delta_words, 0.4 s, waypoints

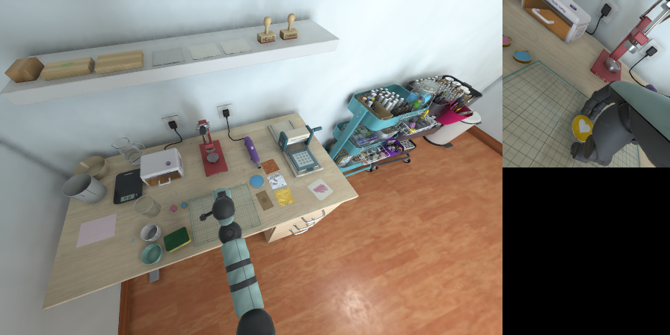R -142 758 281, 1 100 -3, -32 3 95, 47, tips 15 16 124, 23 78 126, 5 78 125, -11 40 66, -27 37 59. Base. Head -17 57. Camera 1508, 0 84 54, 100 0 0

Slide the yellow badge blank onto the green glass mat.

R right 53 down 2 near 154 tipright 1 open 1t500500500i500500500r500500500l500500500 B500500500
